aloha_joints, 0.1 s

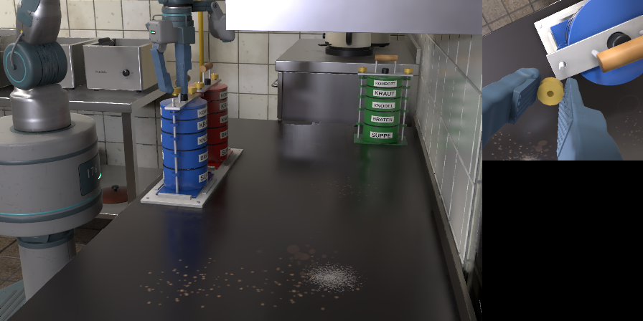R joints 27 16 102 0 61 18, 479 -226 267, 0 0 -100, 70 71 0, 24. Torso joints 19. Base. Camera 770 -1426 505, -12 94 -32, 99 13 0
[0.467, 0.281, 1.782, 0.000, 1.073, 0.307, 0.26, 0.019, 0.000, 0.000, 0.000]

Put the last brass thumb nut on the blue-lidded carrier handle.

[0.448, 0.256, 1.830, 0.002, 1.052, 0.326, 0.01, 0.019, 0.000, 0.000, 0.000]
